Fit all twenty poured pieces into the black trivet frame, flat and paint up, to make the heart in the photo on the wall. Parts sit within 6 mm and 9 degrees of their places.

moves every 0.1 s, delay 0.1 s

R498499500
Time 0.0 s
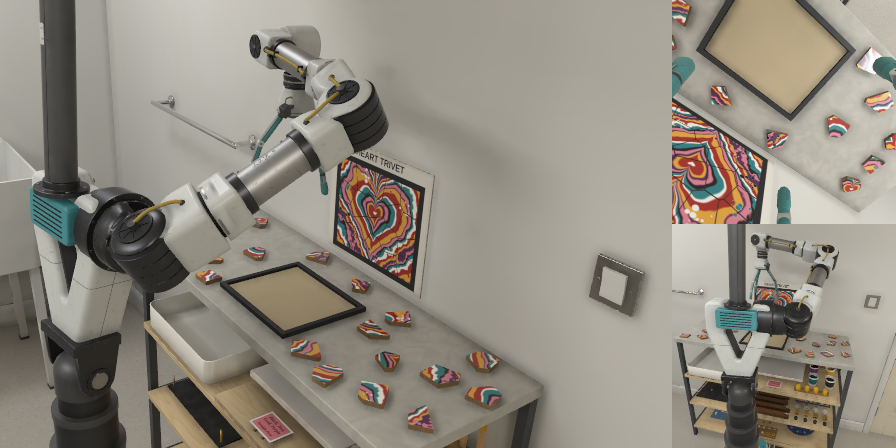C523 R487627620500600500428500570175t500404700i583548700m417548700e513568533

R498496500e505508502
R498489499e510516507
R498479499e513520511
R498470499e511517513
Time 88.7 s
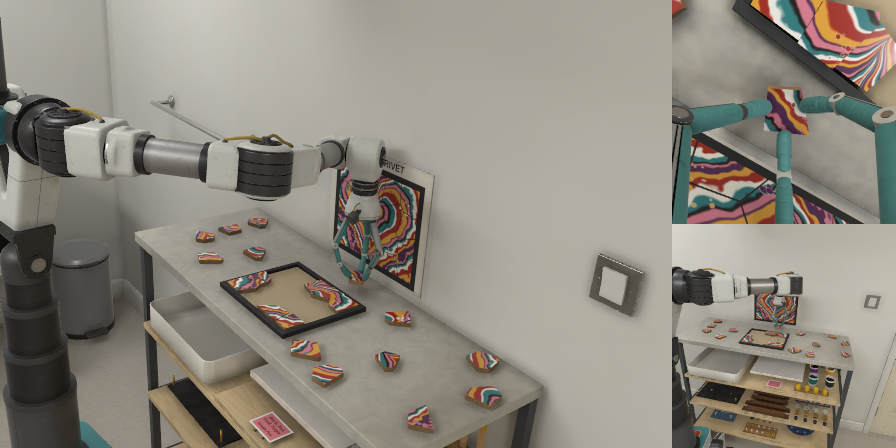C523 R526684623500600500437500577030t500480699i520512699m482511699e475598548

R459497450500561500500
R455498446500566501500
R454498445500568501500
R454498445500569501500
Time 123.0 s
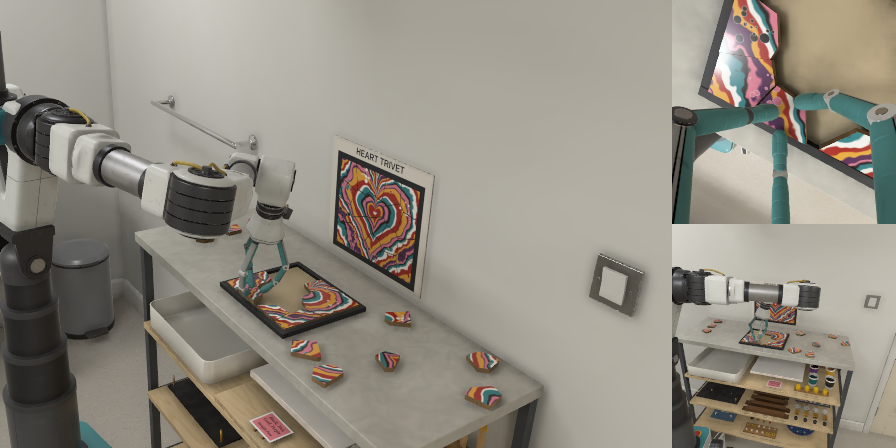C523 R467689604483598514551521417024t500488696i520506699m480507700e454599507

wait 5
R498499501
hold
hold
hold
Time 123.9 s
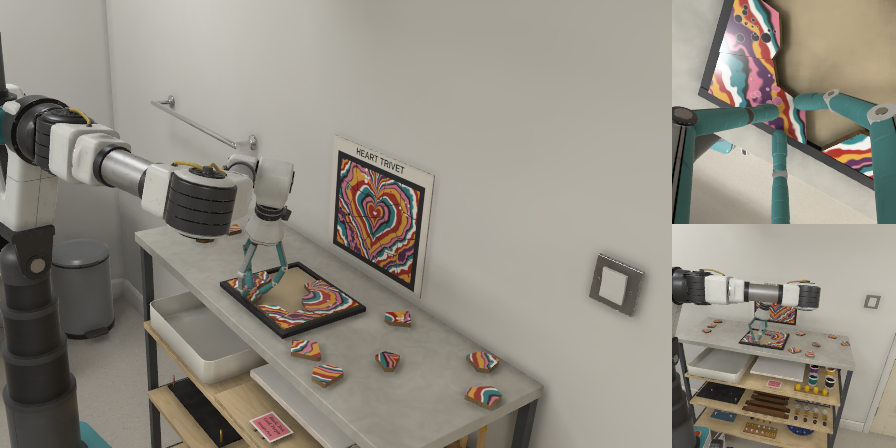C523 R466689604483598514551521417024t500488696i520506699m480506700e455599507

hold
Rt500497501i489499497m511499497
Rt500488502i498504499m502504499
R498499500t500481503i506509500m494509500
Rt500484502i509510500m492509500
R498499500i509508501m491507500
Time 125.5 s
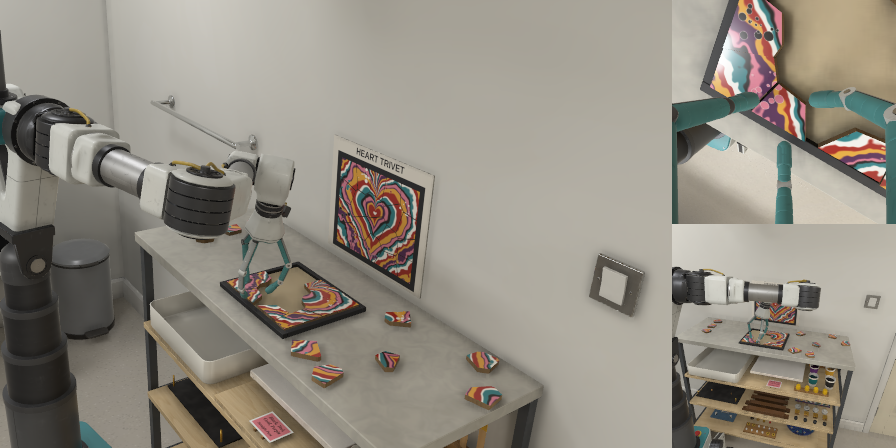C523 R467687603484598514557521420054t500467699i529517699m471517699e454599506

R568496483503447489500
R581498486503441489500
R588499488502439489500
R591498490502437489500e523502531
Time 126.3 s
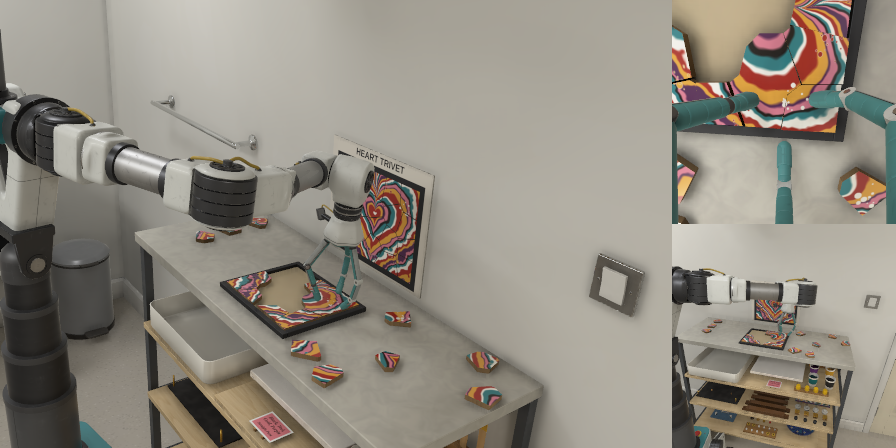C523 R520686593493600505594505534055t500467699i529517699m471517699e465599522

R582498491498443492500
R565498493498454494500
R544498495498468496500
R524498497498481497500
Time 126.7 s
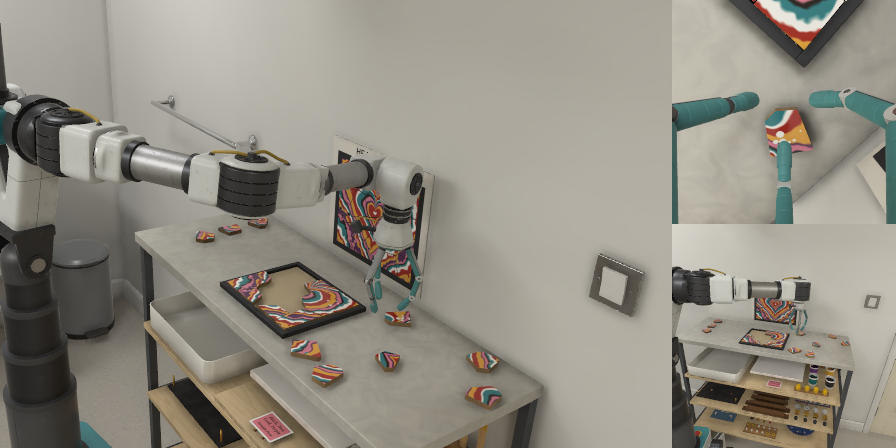C523 R543686590497600502563500577055t500467699i529517699m471517699e470600534

hold
hold
hold
hold
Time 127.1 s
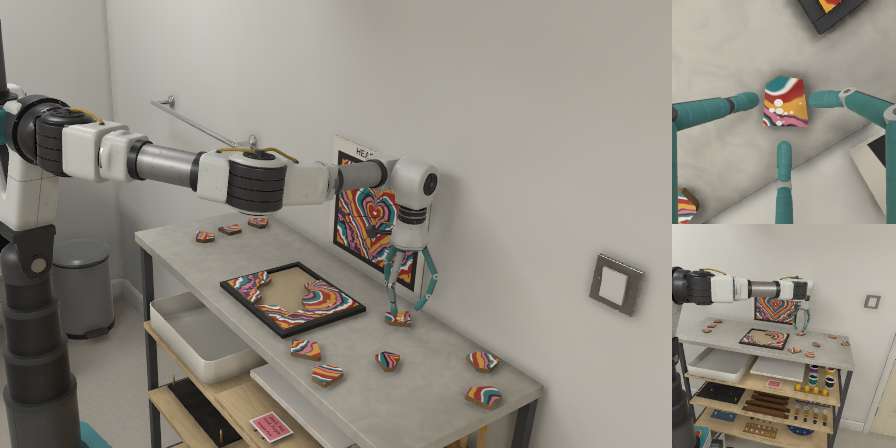C523 R550686589499600500550500587055t500467699i529517699m471517699e472601539

hold
R497501501
R497504501500500499500
R497508501
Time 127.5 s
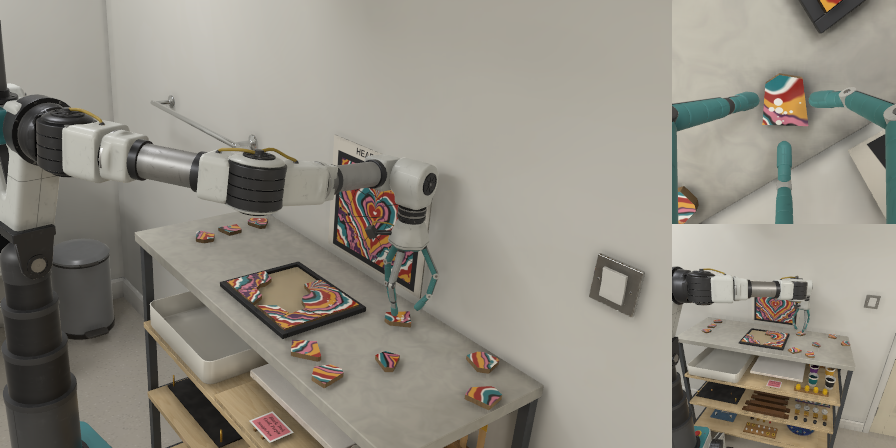C523 R550686589500600500550500587055t500467699i529517699m471517699e472601539

R497510500
R498511500
R498510500e502501506
R498508500
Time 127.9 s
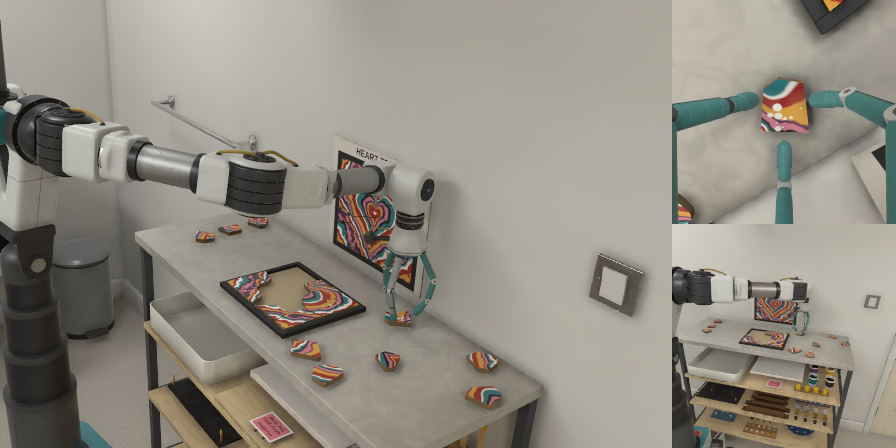C523 R550690590500600500550500587055t500467699i529517699m471517699e472602539

R498505500
hold
hold
hold
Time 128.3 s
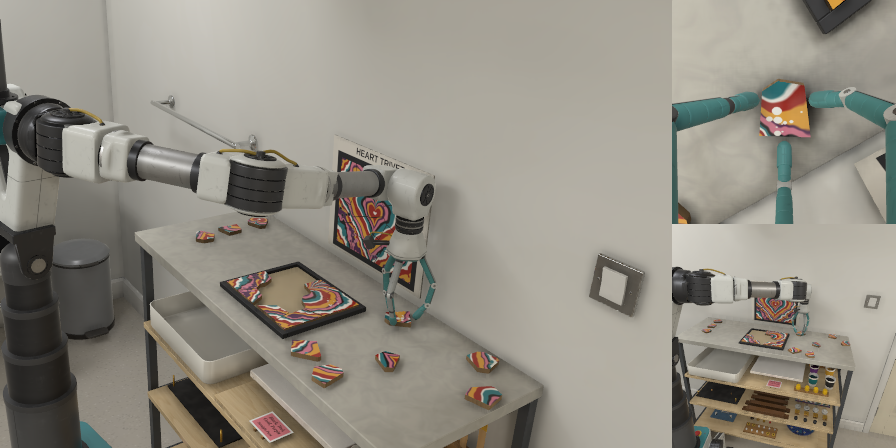C523 R550692590500600500550500587055t500467699i529517699m471517699e472602540

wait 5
R498497500t500505500i495498500m505497500
Rt500511500i491495500m509494500
Rt500512500i490494500m510494500
Rt500501500i500499500m501499500
Rt500504498i494496498m506496498
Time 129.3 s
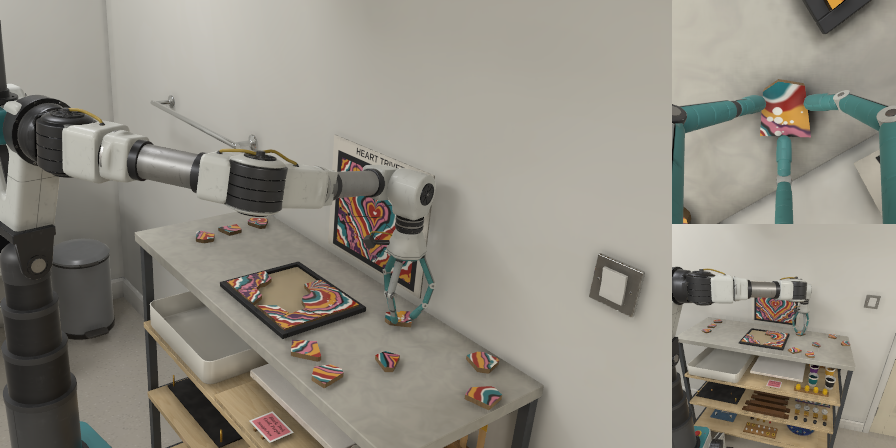C523 R550691590500600500550500587038t500476700i523514700m478513700e472601539

Rt500509497i488493496m511494496
Rt500511497i486492496m513493496
R498498499
R498497499
R498496500
R498494500
R498490500
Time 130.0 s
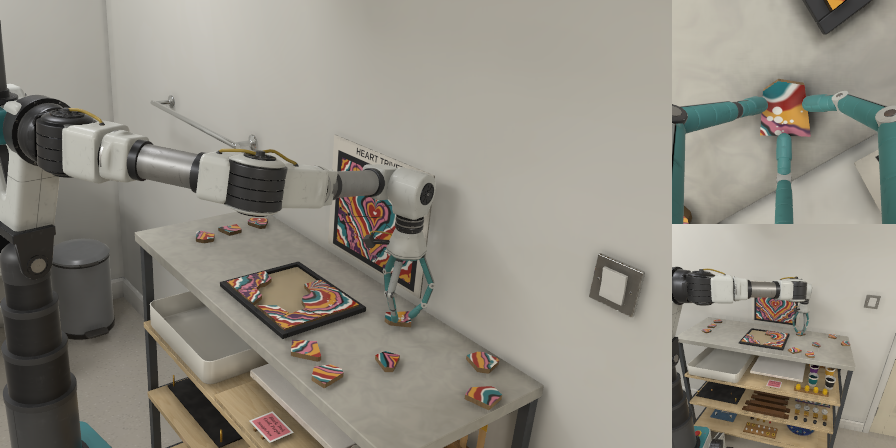C523 R549691589500600500550500587037t500476699i523514699m479512699e472601539

R497485501
R494478501
R483477505500496500500
R464481510500491500500
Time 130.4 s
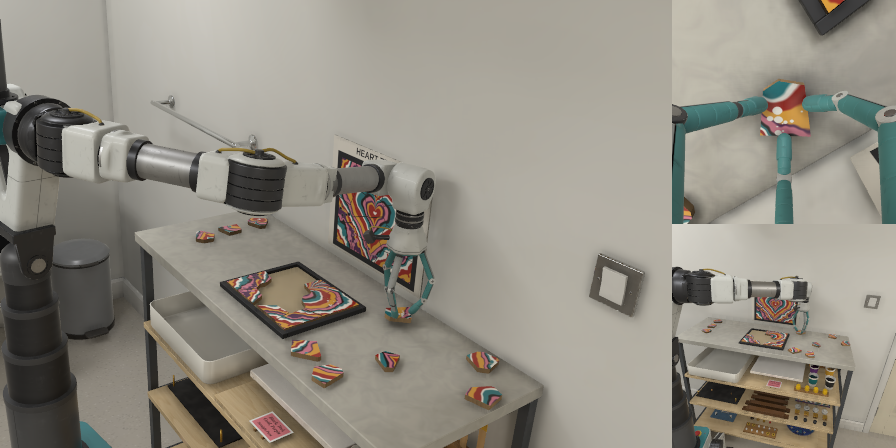C523 R549688590500600500550500587037t500476699i523514699m479512699e472600538

R442488517500485500500
R423493524500480500500
R416496532500477500500
R418498541500475501500
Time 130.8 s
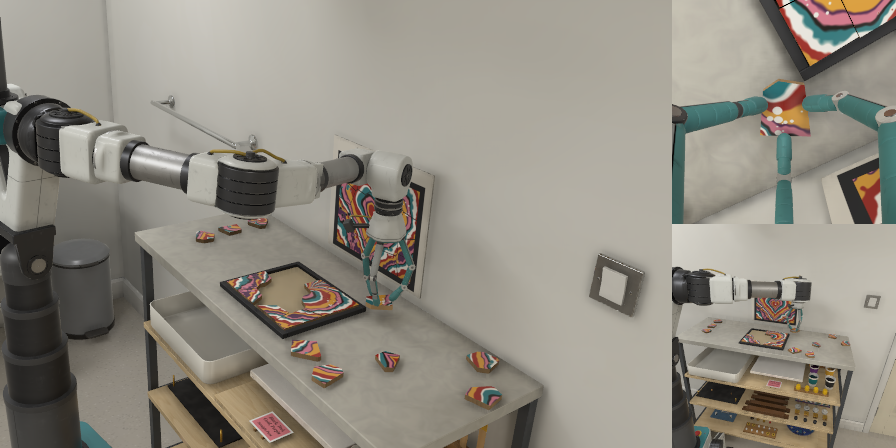C523 R535683594501600500538500593037t500476699i523514699m479512699e469599530

R426499550500475501500e502500504
R436500558500474501500e509500520
R444501561500475501500e513499530
R450503559500476501500e514502535
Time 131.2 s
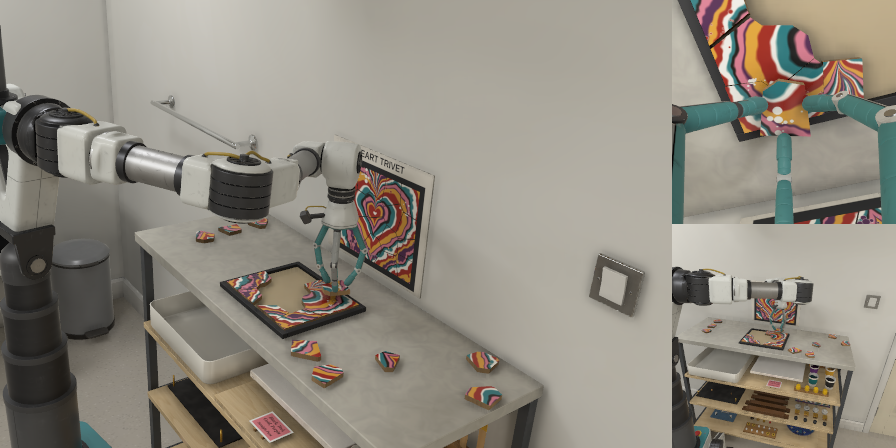C523 R512683609501600500512500599037t500476699i523514699m479512699e468599528

R459504550501481501500e512501532
R471503536501486501500e508502523
R482501521
hold
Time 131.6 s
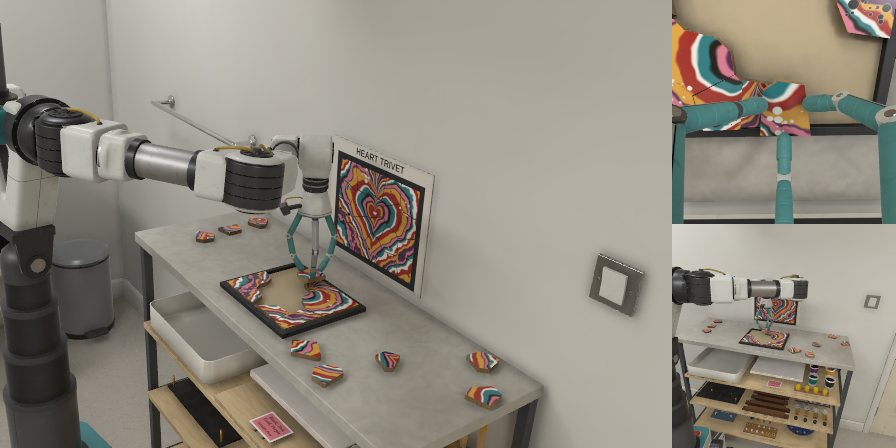C523 R498685625500600500489500599037t500476699i523514699m479512699e472599538

hold
R498499501500499500500
hold
hold
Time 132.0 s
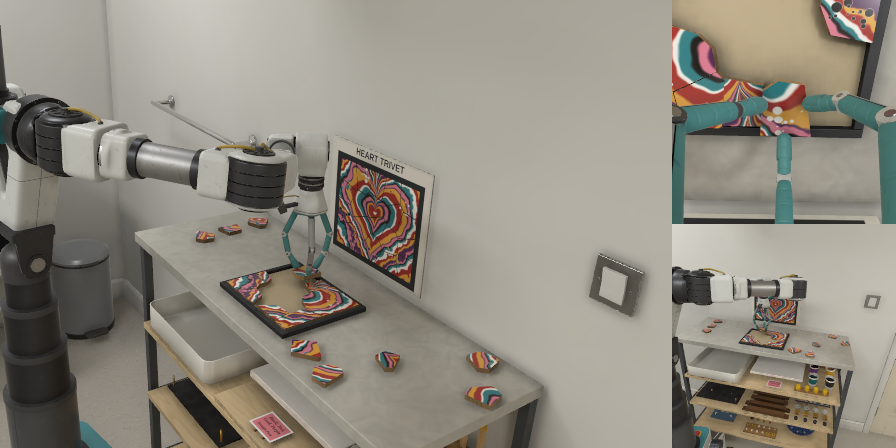C523 R496685628500600500486500599037t500476699i523514699m479512699e472600540

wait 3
R498499500
R498500500501500499500
R498501500
R498503499
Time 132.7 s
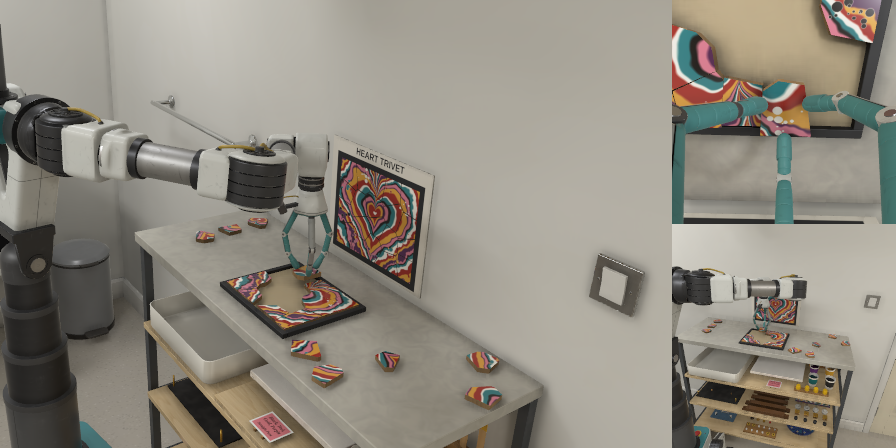C523 R496685628500600501485499599037t500476699i523514699m479512699e472600540

R498504500
R498505500
R499505500
R499505500
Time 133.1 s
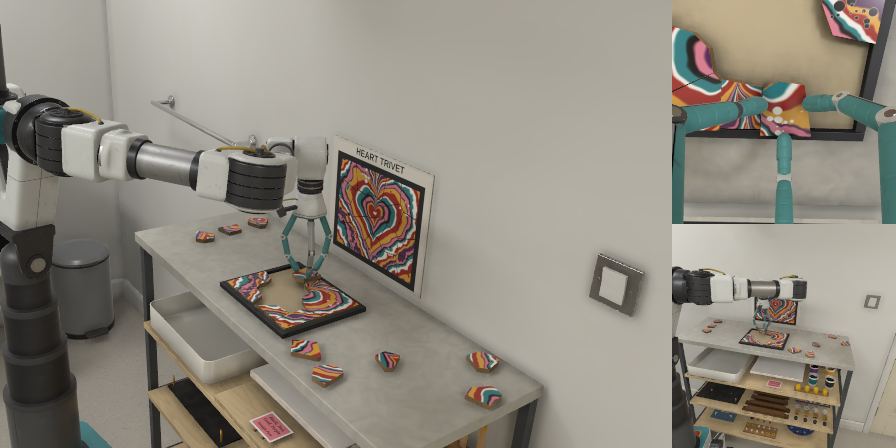C523 R496687628501600501485499599037t500476699i523514699m479512699e472600539

R500504500
R500503500
hold
hold
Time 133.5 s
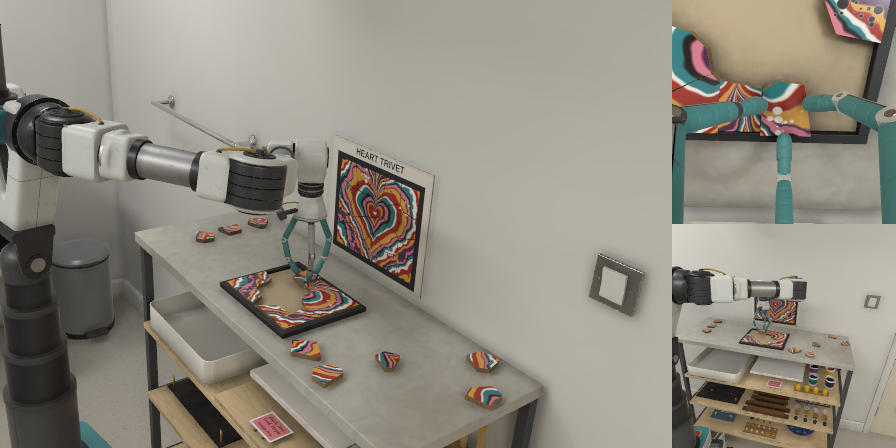C523 R497689628501600501485499599037t500476699i523514699m479512699e472601539

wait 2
Rt500509498i488493497m511493497
Rt500502500i495496499m504498499
Rt500495500i502501500m496502500
Rt500492500i505503500m493504500
Ri506503500m492504500
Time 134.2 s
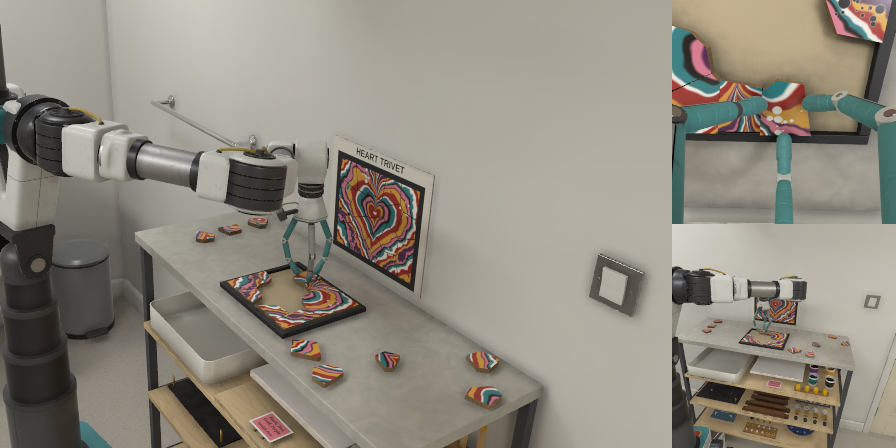C523 R497689628501600501485499599038t500474699i523513699m479512699e472601539

Ri504502500m496502500
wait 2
R499498500
R499497500
R497494502500499500500
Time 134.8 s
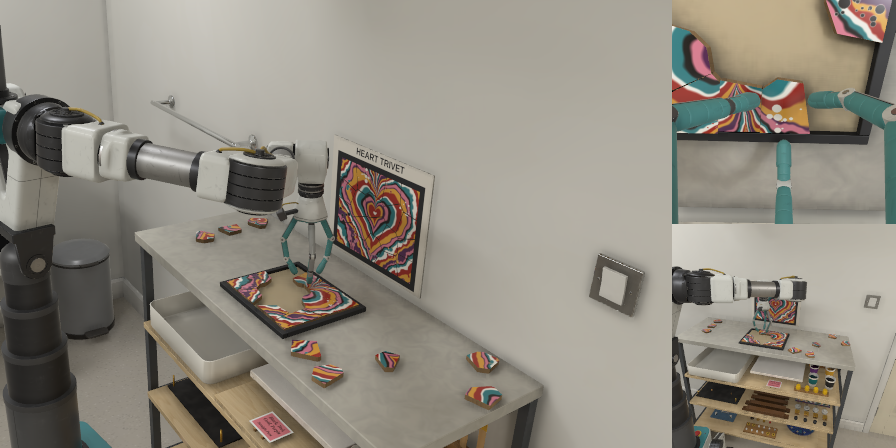C523 R497689628501600501485499599052t500468699i528516699m472516699e472601539

R494490506500497500500
R486489516500493500500
R475490531500486500500
R464493546500479500500
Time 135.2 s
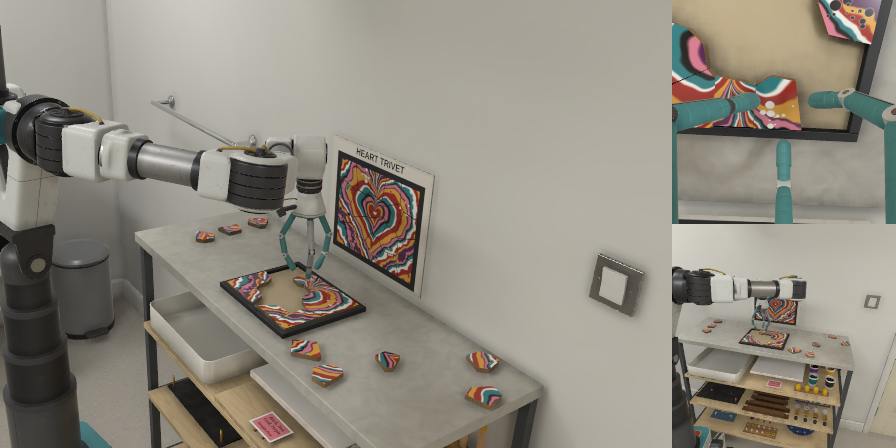C523 R495687631501600501481499598052t500468699i528516699m472516699e473601540

R455496558500474500500e510501548
R450497564499471500500e510498559
R448498567500470500500
R450498569500470500500
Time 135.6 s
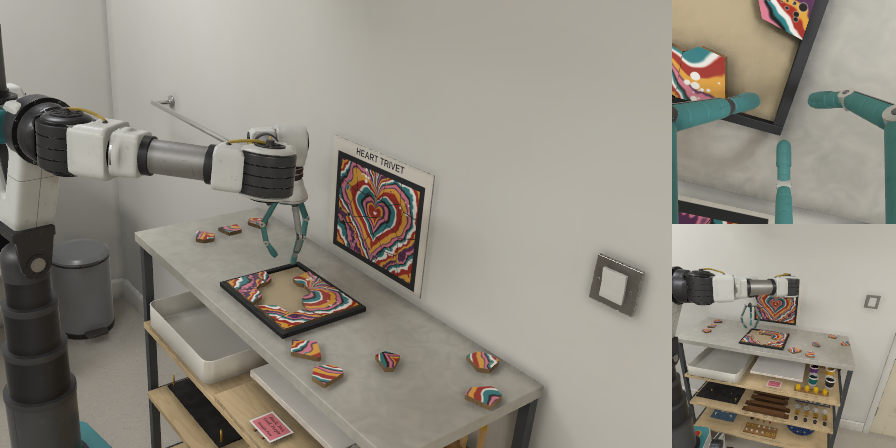C523 R482685648500600501455499589052t500468699i528516699m472516699e476601554

R454498572500470500500
R460498577500470500500
R467499583500469500500e488503584
R474499588500469500500e481501587
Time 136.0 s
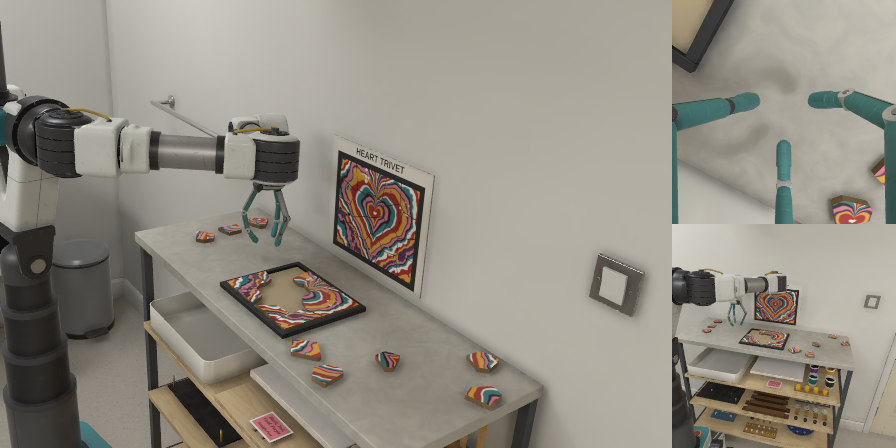C523 R467685675500600500425500567052t500468699i528516699m472516699e476601584

R478499591500469500500e474501587
R479499589501471500500e468503585
R481499584501472499500e463504580
R484498570501477499500
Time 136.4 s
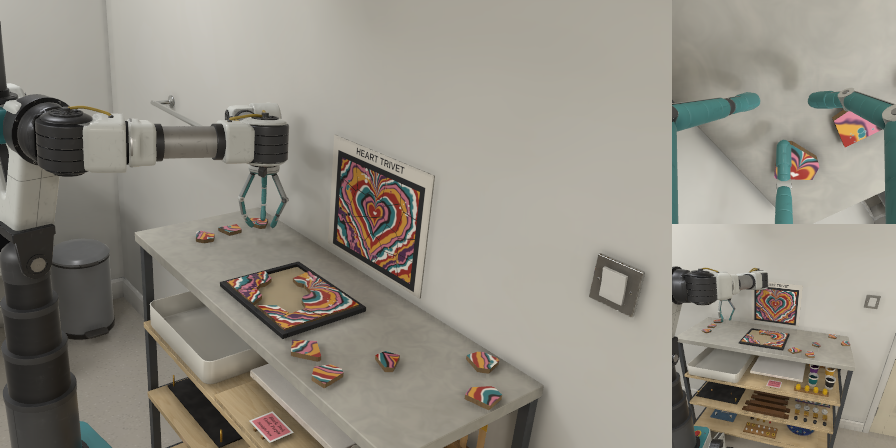C523 R462686700499600499409500542052t500468699i528516699m472516699e470602606

R488498549501483499500
R493498528
hold
R498499504
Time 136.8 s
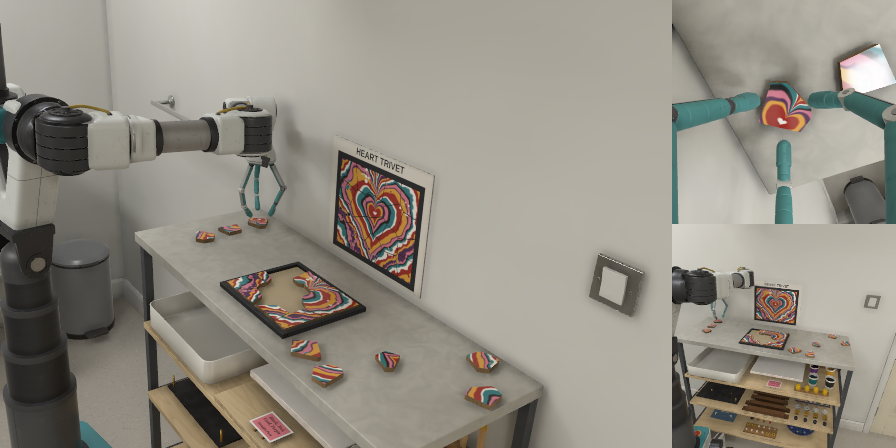C523 R459685716500600499403500525052t500468699i528516699m472516699e460602624

R499499501501499500500
hold
hold
hold
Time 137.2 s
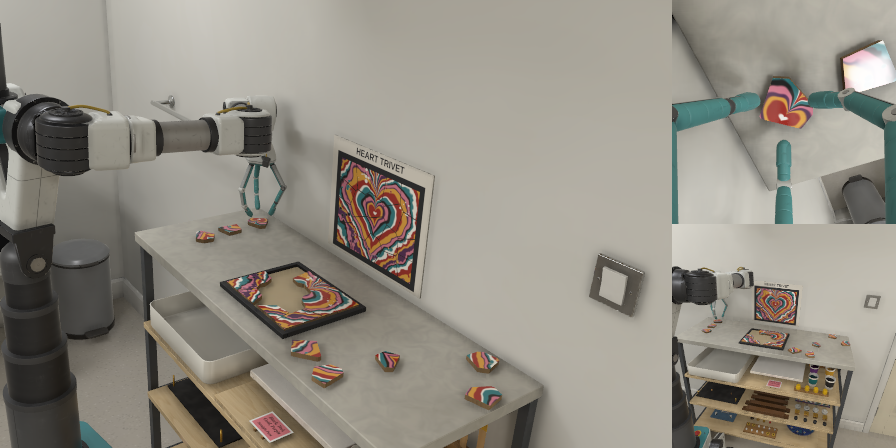C523 R459685716500600500403500524052t500468699i528516699m472516699e460603624

R498501500
R497505500
R497509500
R497512500
R498512500500500499500
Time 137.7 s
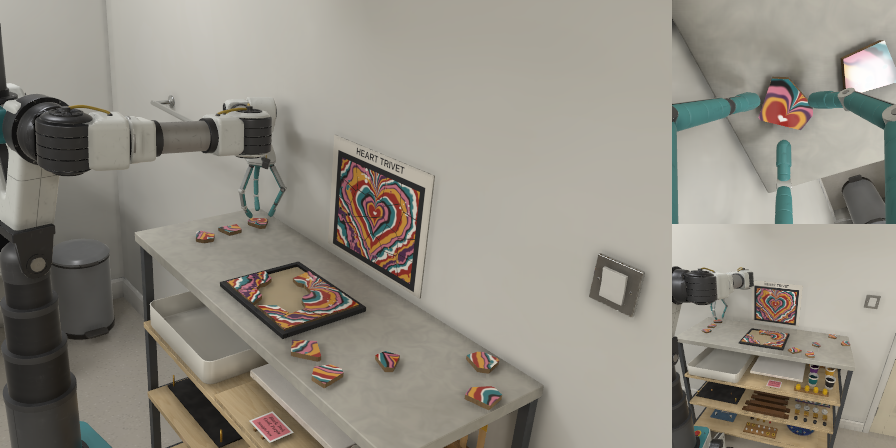C523 R458687716500600500403500524052t500468699i528516699m472516699e460603624

R498512500
R499509500
R499507499
hold
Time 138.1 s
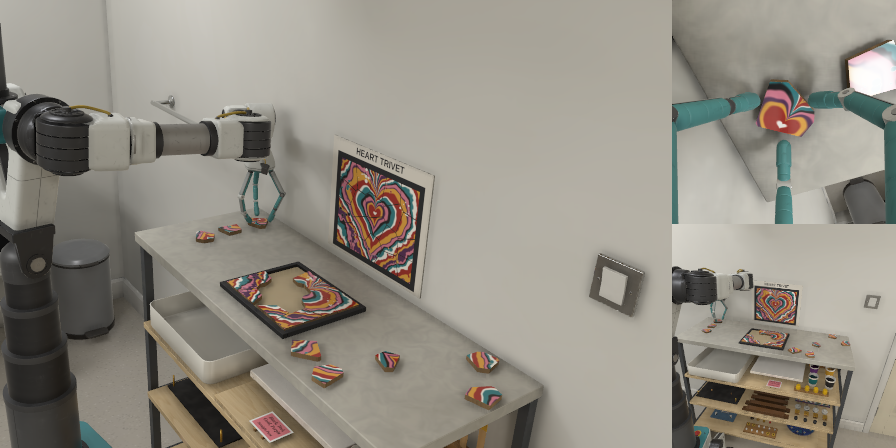C523 R458691717500600500403500524052t500468699i528516699m472516699e459606625

hold
hold
R498499500
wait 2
Rt500504500i495497500m504498500
Rt500510500i490495500m509495500
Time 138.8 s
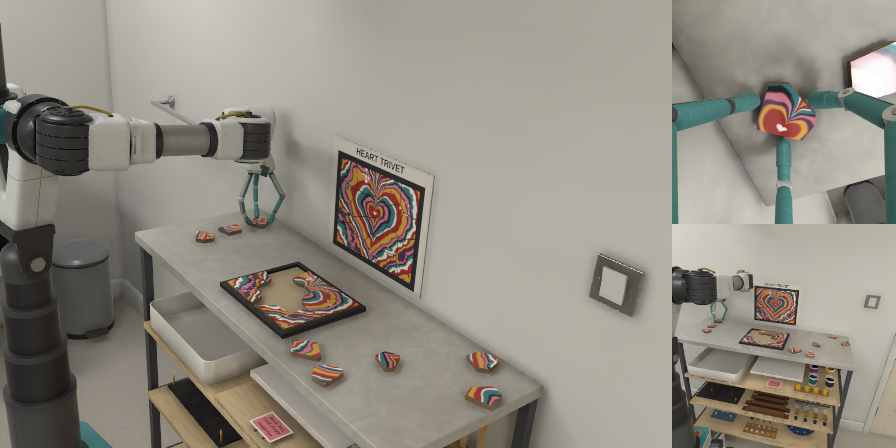C523 R458692716500600500403500524052t500468699i528516699m472516699e459606625

Rt500511500i490494500m510495500
Rt500499500i499499500m501500500
Rt500502499i493496497m504498498
Rt500507498i488493496m510494497
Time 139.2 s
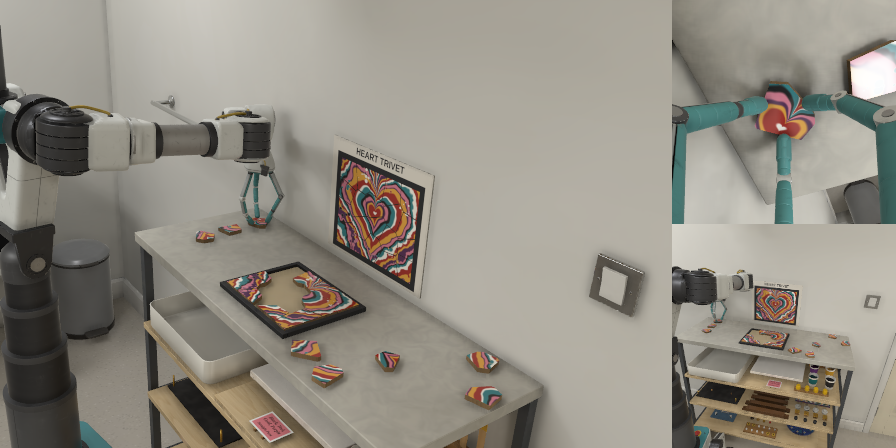C523 R458691717500600500403500524038t500476699i523513700m478512699e459606625

R499500500t500510498i487493496m512493497
R499498500t500509498i487493497m513493497
hold
R499496500
R499494499
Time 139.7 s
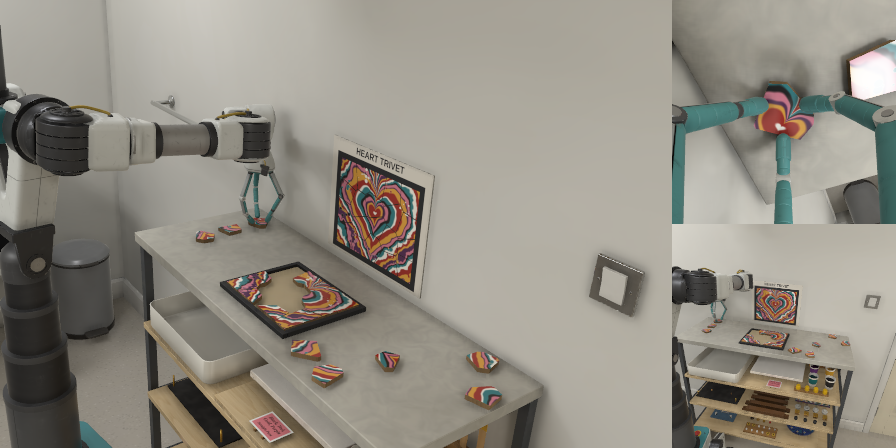C523 R458691717500600500403500524035t500476699i521512699m478512699e459606625

R499491499
R499486498500501500500
R499480497500503500500
R499478488500511500500e509487488
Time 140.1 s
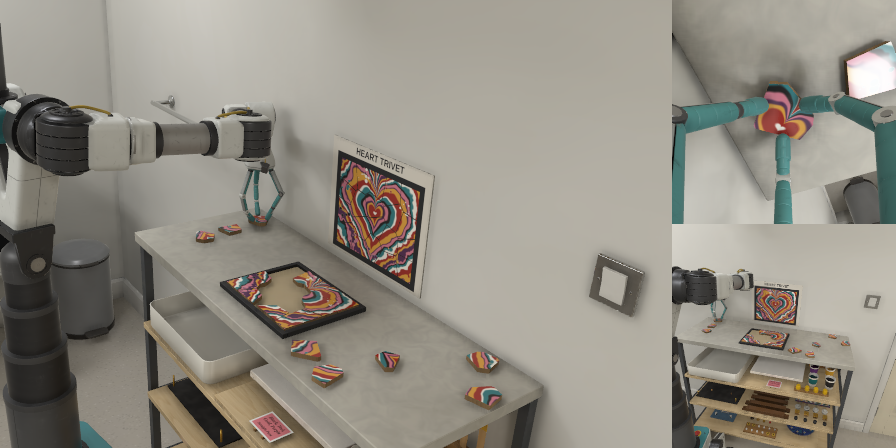C523 R458689716500600500403500525035t500476698i520511699m478512699e459605624

R500481473500524500500e517488476
R501488454500539500500e526491458
R502494437500553500500e531495444
R503497427500562500500e532498432
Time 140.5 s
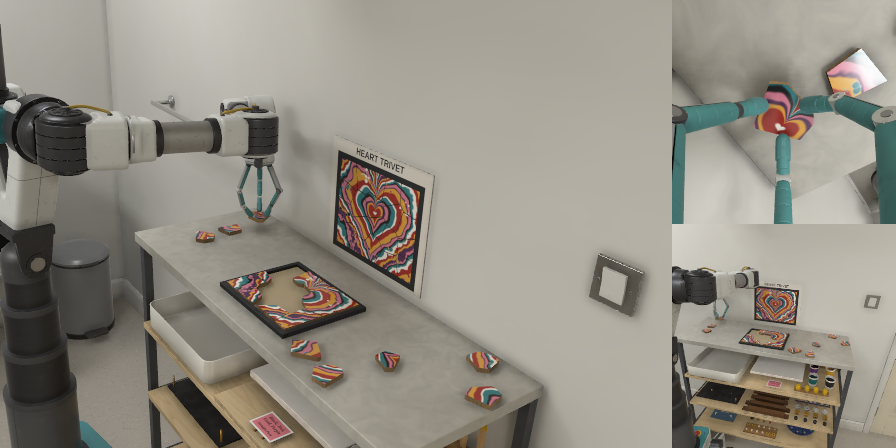C523 R459684707501600500413500550035t500476698i520512699m478512699e464601618

R503498422500566501500e529499427
R503498420499568501500e524500426
R503498420499569501500e519500425
R503499420499570501500e514501424
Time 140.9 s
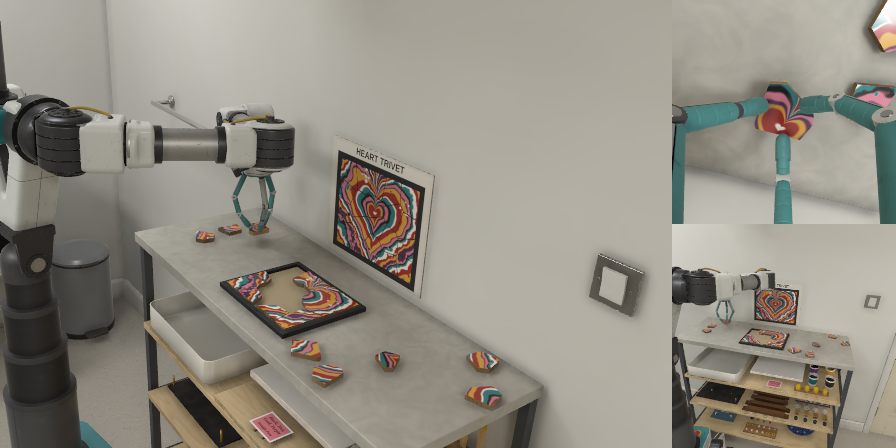C523 R460683683501600501467499594035t500476698i520512699m478512699e474600595

R504499421499570501500e509501424
R508499424499569501500e504502425
R514499429499569501500e500500426
R522499435499569500500
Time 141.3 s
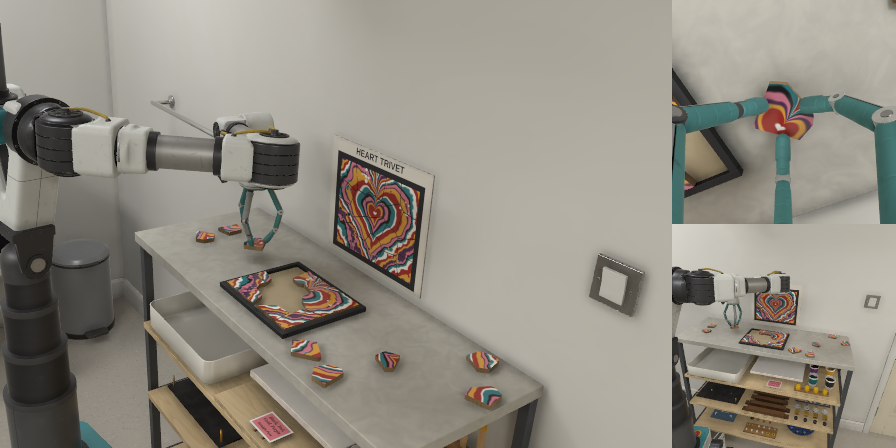C523 R462683658500600500540499591035t500476698i520512699m478512699e477601571

R529499440499570500500
R535498444499570500500
R537498446500569500500
R538499447500569500500e485499445
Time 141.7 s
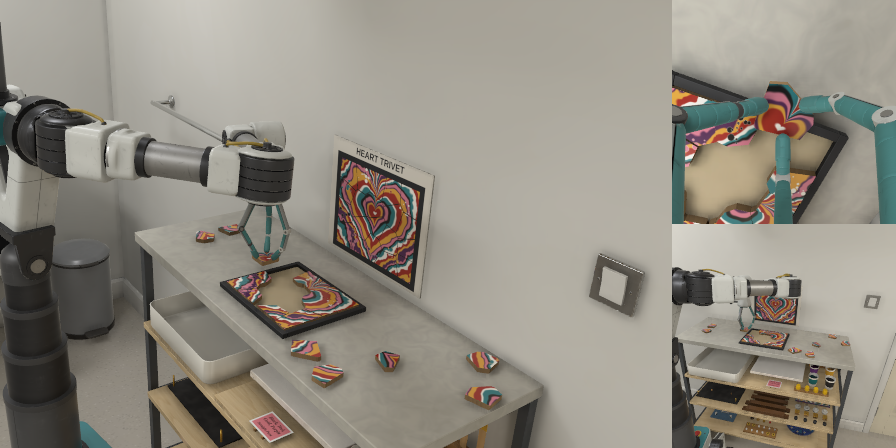C523 R472683639500600500592500539035t500476698i520512699m478512699e475601550

R538500447499569500500e484497448
R537501448499567500500e484496455
R535503451499563500500e484498460
R529503459499553499500
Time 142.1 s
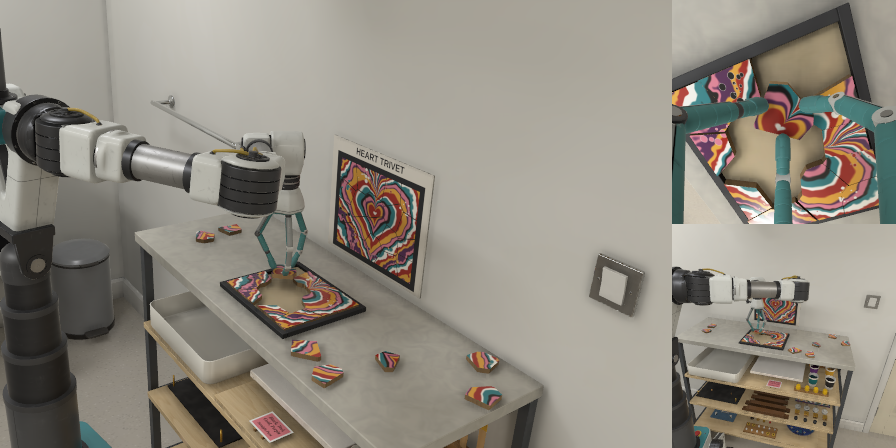C523 R484684622499600500594501466035t500476698i520512699m478512699e470600534

R520502471500538499500
R511502483500523499500
R505500492
hold
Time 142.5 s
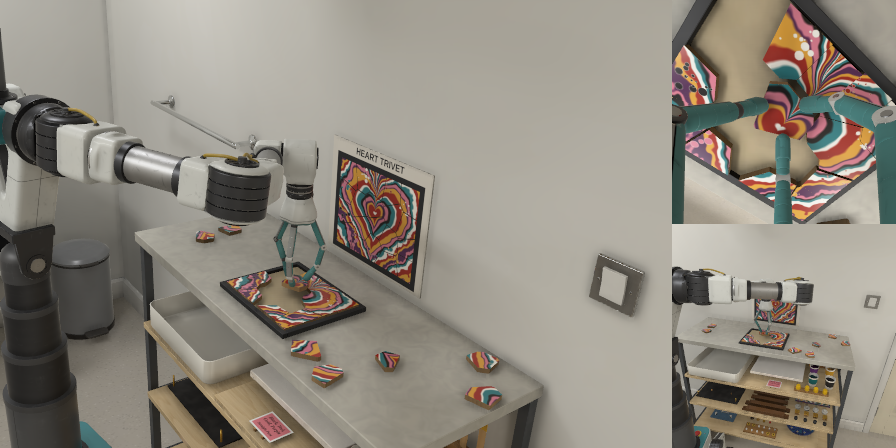C523 R490685613500600500572500431035t500476698i520512699m478512699e467600525

hold
hold
R498499500
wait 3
R500499501500498500500
R501500501500497500500
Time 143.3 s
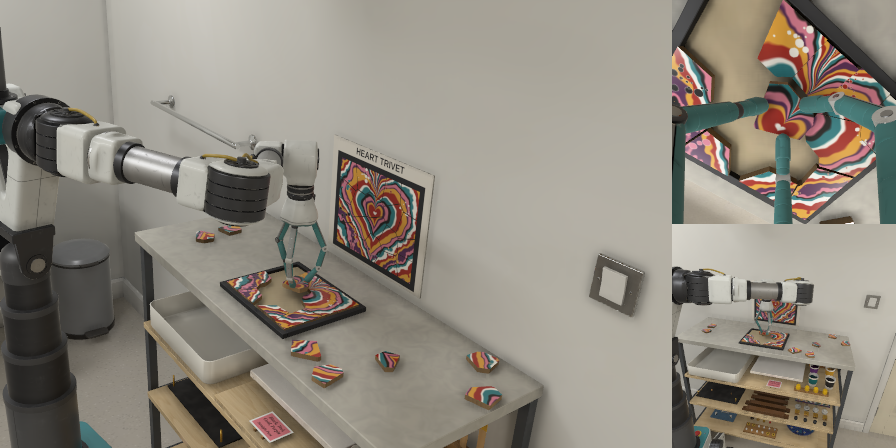C523 R491685613500600500571500429035t500476698i520512699m478512699e466600525

R501501501
R500502501
R499504501500499500500
R499504500
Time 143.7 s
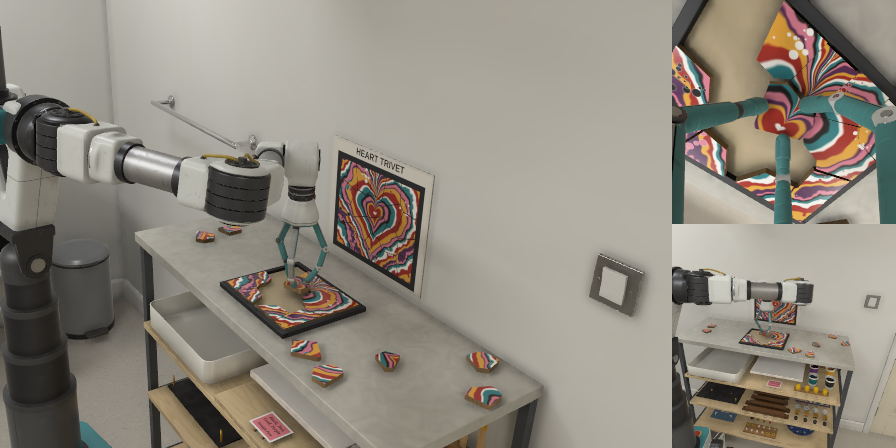C523 R491686613500600500573500431035t500476698i520512699m478512699e467600525

R499505500
R499505500
R500505501
R501503501
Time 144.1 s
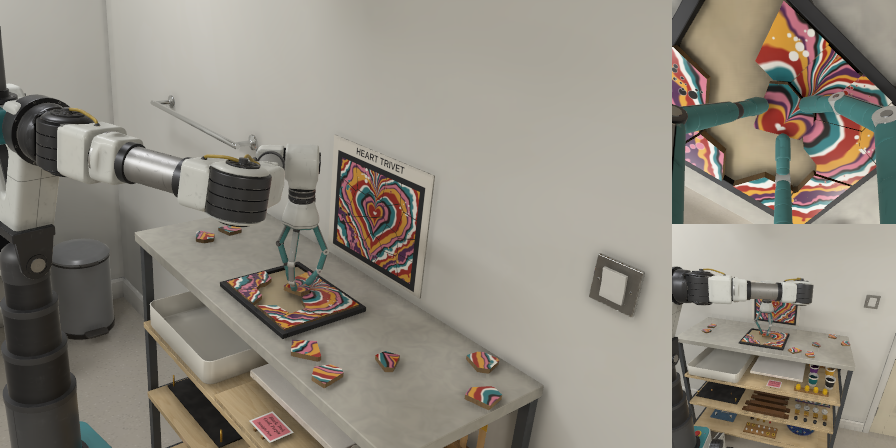C523 R492688613500600500573500432035t500476698i520512699m478512699e467601526

R500502501
R499500501
hold
hold
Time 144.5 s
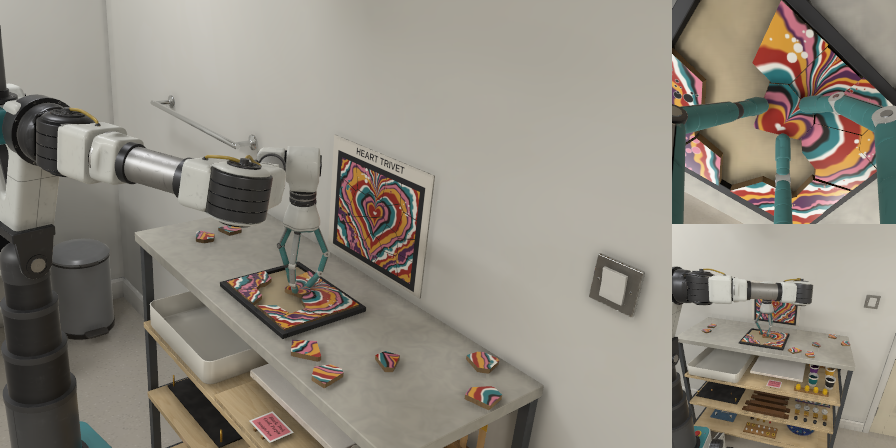C523 R492689613500600500573500432035t500476698i520512699m478512699e467601526

hold
Rt500504499i493496498m508497498
Rt500495500i503502499m499502499
Rt500489501i510506500m492506500
Rt500488501i511507500m490507500
Rm493504501
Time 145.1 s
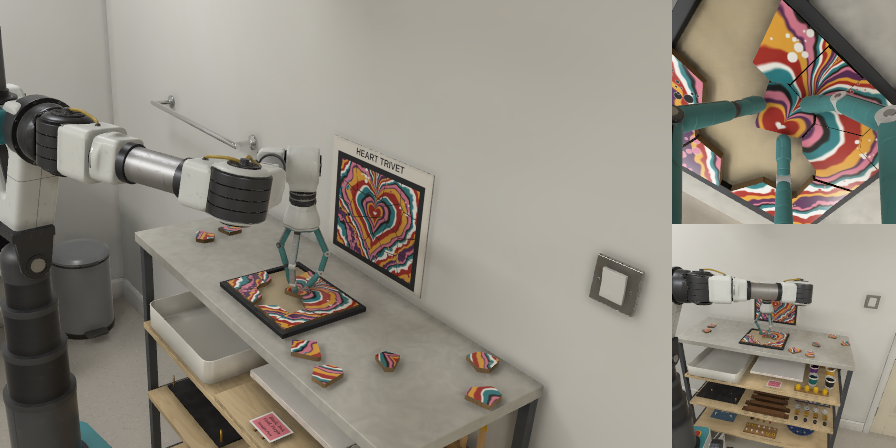C523 R492689613500600500573500432043t500471699i524513699m476514699e467601526

Ri502502500
hold
R499498500
R499496500
R499494500
R500488498500496500500
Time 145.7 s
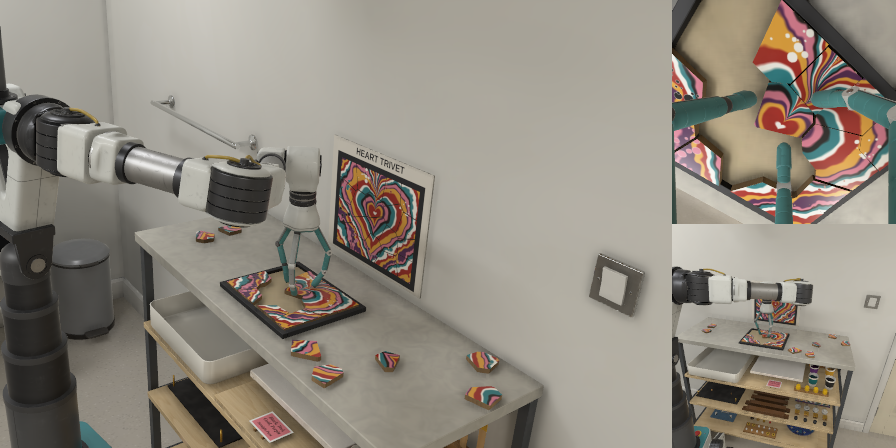C523 R492689613500600500573500432059t500464699i531518699m469518700e467601526

R503484494500490500500
R509484486500476500500
R515487477501462499500
R521492469501448499500
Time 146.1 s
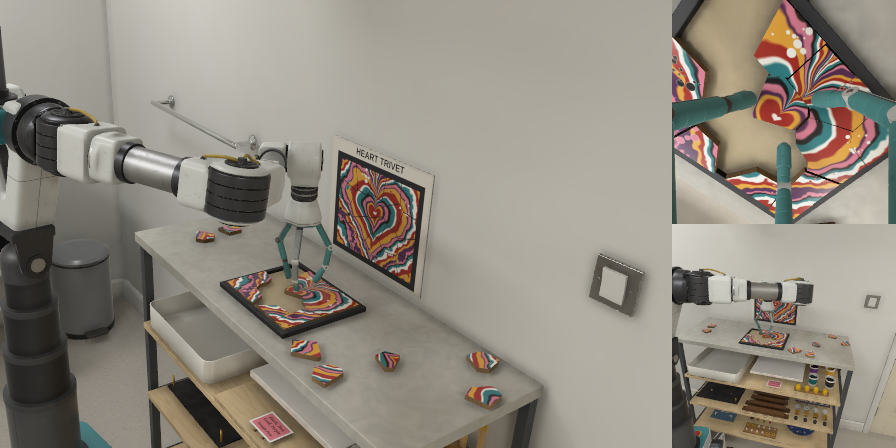C523 R493685612500600500579500439059t500464699i531518699m469518700e466600525

R525495464501439499500
R527497461500434498500
R528498461500432498500
R529499461499432498500
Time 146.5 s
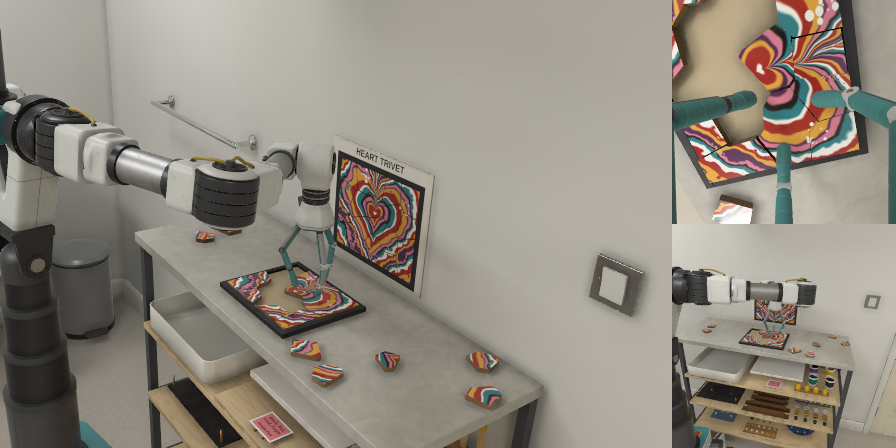C523 R502684600500600501600499504059t500464699i531518699m469518700e461599516

R530499462499432498500
R536499466499431498500
R542499471499431497500
R551498477499431497500
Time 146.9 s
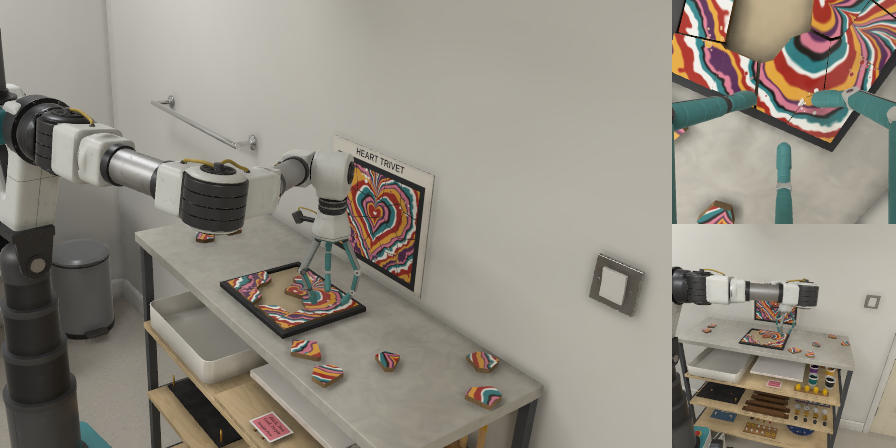C523 R511684590501600502577498563059t500464699i531518699m469518700e459599512

R557498483499431497500e513500518
R562498487499431497500e518500527
R564498488499431497500e519500532
R565498488498431496500e521500537
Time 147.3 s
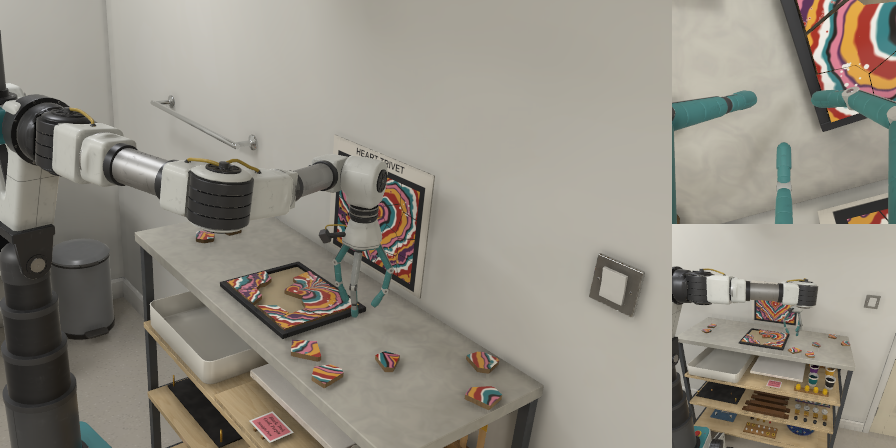C523 R531684583502600503504497600059t500464699i531518699m469518700e463599519

R563498488498432496500
R560497489498435495500
R554497490498441496500
R541497492498455496500
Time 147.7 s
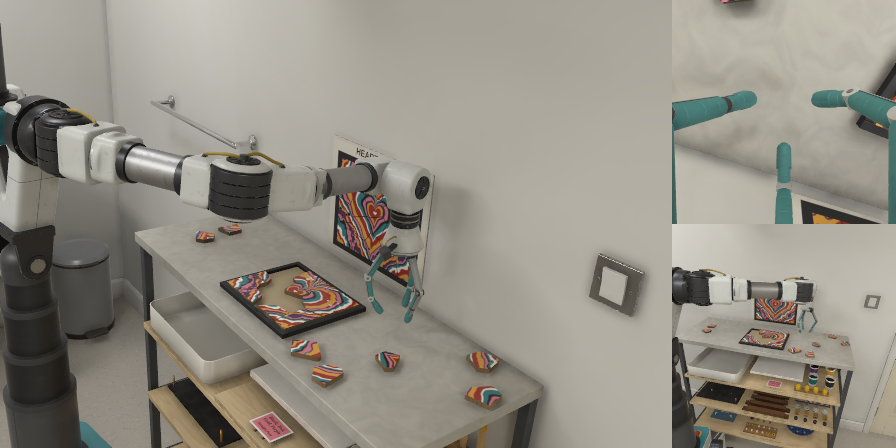C523 R549684579502600503444499583059t500464699i531518699m469518700e468599528

R526498495499470497500
R512498497499484498500
hold
hold
